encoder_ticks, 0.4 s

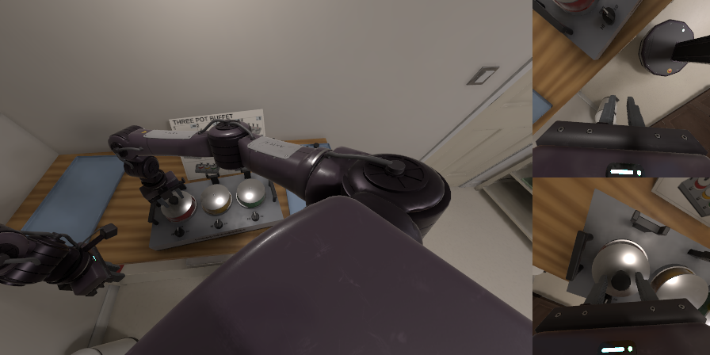R joints 73 -1 -80 37 -82 -18 129, 584 -24 151, 0 0 -100, -6 -100 0, 50. L joints 100 45 -114 110 -71 0 -113, 439 194 217, 0 0 -100, -100 -7 0, 20. Torso joints 922. Base. Head -45 55. Camera 109 -49 762, 40 -41 -82, -71 -71 0
2879,2037,1132,2469,1117,1843,3513,50,3184,2566,748,3303,1238,2052,764,20,922,0,0,2048,1536,2675

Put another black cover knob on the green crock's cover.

2908,2060,1106,2519,1099,1880,3550,50,3185,2566,748,3304,1237,2052,765,20,922,0,0,2048,1537,2675
